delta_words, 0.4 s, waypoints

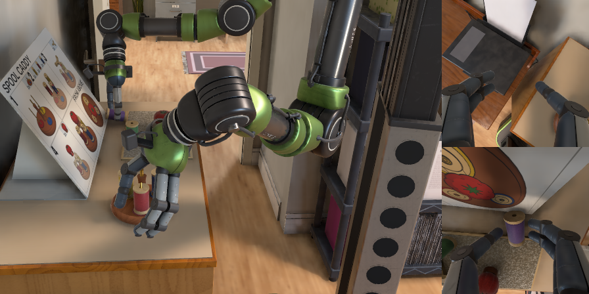R -269 609 1320, -3 100 -1, -28 0 96, 42, tips 0 -30 145, 12 29 147, -12 29 147. L -113 471 646, -41 87 -29, -58 0 81, 67, tips 0 43 145, 12 -42 146, -12 -42 146. Base. Camera 1629, 2 47 88, 100 -5 0

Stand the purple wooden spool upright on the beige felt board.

R down 6 tipaway 0 close 1t500500500i500501500m500500500 L right 0 open 1t500500500i500500500m500500500 B500500500
